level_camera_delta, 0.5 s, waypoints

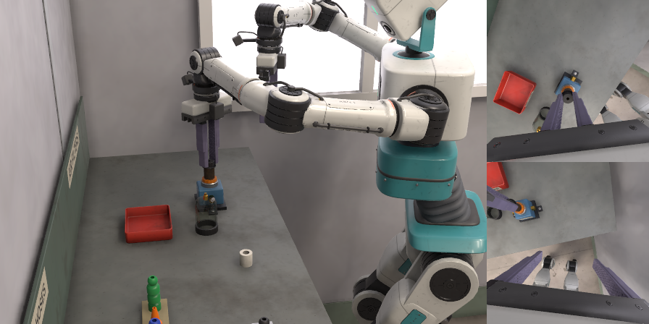R 65 549 1644, 0 100 0, 20 0 98, 128. L -94 624 1473, 0 100 0, 69 0 72, 24. Camera 748, 0 39 92, 100 1 0

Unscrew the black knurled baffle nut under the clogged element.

R500500500 L500497500500394500476
